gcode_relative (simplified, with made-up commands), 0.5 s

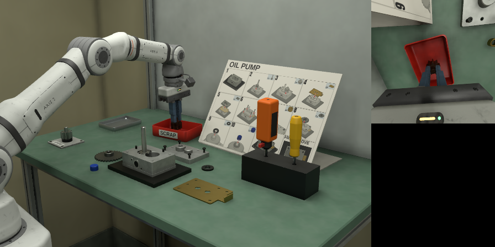R 773 185 66, 6 2 -100, -99 -8 -7, 13. Camera -182 -963 491, 63 72 -29, 75 -66 -2

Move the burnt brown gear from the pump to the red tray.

G91 G1 X-0.7 Y0.2 Z-12.7 A0.0 B0.0 C0.0 S0.0
